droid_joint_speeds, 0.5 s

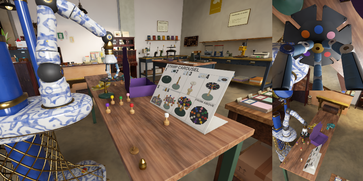R joints -91 9 -69 122 10 55 73, 367 154 1016, 0 0 -100, 56 -83 0, 21, tips 0 -18 146, 16 10 146, -17 10 146. Torso joints 532. Base. Camera 350 -720 1191, 20 93 -32, 98 -22 -4

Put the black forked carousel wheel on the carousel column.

[-0.26, 0.24, 0.30, -0.30, 0.20, 0.15, 0.51, 0.96, 0.000, 0.000, 0.000, 0.000, 0.000, 0.000, 0.000, 0.000, 0.000, 0.000, 0.000, 0.000, 0.000]
